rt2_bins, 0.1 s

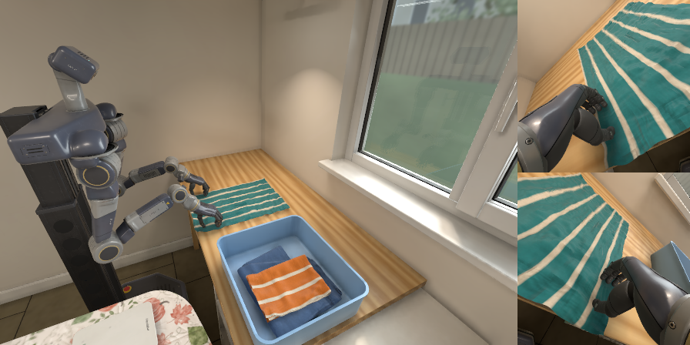R 409 -120 815, 1 0 -100, 100 -2 1, 42, tips 15 19 124, 21 77 125, 4 76 125, -12 77 122, -28 79 109. L 418 141 815, 2 0 -100, -100 2 -2, 42, tips 15 -19 124, 21 -77 125, 4 -76 125, -13 -77 122, -28 -79 109. Base. Camera 252 -1013 1542, 37 81 -46, 91 -42 0

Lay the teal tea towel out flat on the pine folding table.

0 125 126 128 127 128 128 133 128 127 128 128 128 128 128 128 128 128 128 128 128 128 128 123 126 128 128 128 129 128 128 129 128 128 128 128 128 128 128 128 128 128 128 128 128 128 128 128
